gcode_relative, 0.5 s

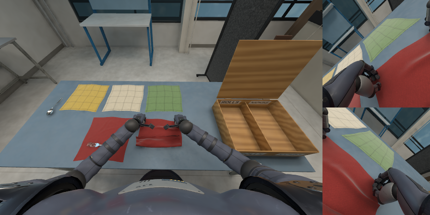R 474 -109 13, 4 0 -100, 100 5 4, 0, tips 16 46 119, 21 57 123, 4 62 124, -13 61 122, -28 63 109. L 481 129 14, 4 0 -100, -100 9 -4, 10, tips 16 -38 122, 21 -61 124, 4 -64 125, -13 -61 121, -28 -63 109. Base. Head 0 54. Camera 123 0 714, 58 0 -81, 0 -100 0

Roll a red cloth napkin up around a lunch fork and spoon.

T1 G91 G1 X0.0 Y0.0 Z0.0 A0.0 B0.0 C0.0 S1.3
T1 M100 (thumb) -0.9 -6.8 3.6
T1 M100 (index) 0.1 2.8 1.6
T1 M100 (middle) 0.0 -0.9 0.4
T1 M100 (ring) 0.2 -2.8 0.0
T1 M100 (little) -0.3 -2.9 0.0
T2 G91 G1 X0.0 Y0.0 Z0.0 A0.0 B0.0 C0.0 S5.3
T2 M100 (thumb) 0.6 -8.1 -1.6
T2 M100 (index) 0.0 5.5 -0.6
T2 M100 (middle) 0.1 5.6 -0.6
T2 M100 (ring) 0.0 4.2 0.0
T2 M100 (little) -0.2 3.4 0.0
